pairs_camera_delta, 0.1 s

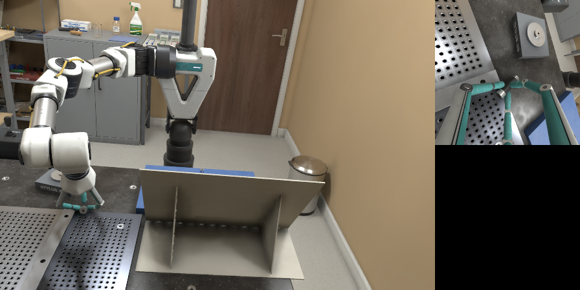R -383 171 1022, -22 54 81, 76 -42 49, 17, tips 0 -15 199, 12 7 198, -14 9 199. Base. Camera 680, 11 -89 -45

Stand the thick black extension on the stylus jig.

position x=+1 y=-2 z=-1 rotation rx=-0.5 ry=+0.0 rz=-0.2 grip=-15 thumb thumb_x=+0 thumb_y=+5 thumb_z=-2 index index_x=-5 index_y=-2 index_z=-1 middle middle_x=+7 middle_y=-6 middle_z=-3
